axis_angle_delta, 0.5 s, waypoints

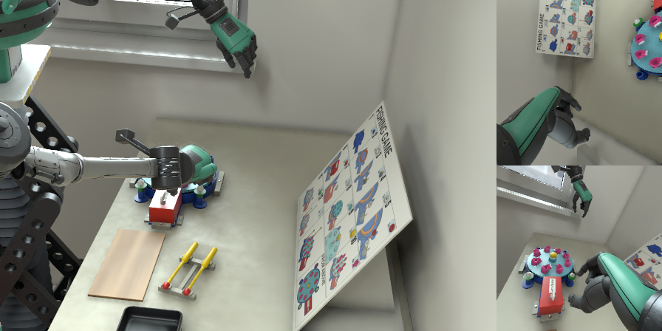R 342 -91 892, -12 46 -88, 60 74 30, 25, tips 15 19 124, 15 75 126, 7 44 74, -10 40 66, -21 39 59. L 481 259 996, 27 38 -89, -60 79 15, 25, tips 15 -19 124, 15 -74 126, 6 -44 74, -10 -40 66, -22 -39 60. Base. Camera 341 -1136 1549, 11 85 -51, 99 -9 5

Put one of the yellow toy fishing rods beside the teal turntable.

right position: 0.2 -7.3 -1.4; rotation: 0.21 0.29 -0.93 37.2; gripper: 2.5; thumb: 0.0 0.1 0.0; index: 0.0 0.0 0.0; middle: 0.0 0.0 0.0; ring: 0.0 0.0 0.0; little: 0.0 0.0 0.0
left position: 0.0 0.0 0.0; thumb: 0.0 0.0 0.0; index: 0.0 0.1 0.0; middle: 0.0 0.0 0.0; ring: 0.0 0.0 -0.1; little: 0.0 0.0 0.0
base: 0.0 0.0 0.0
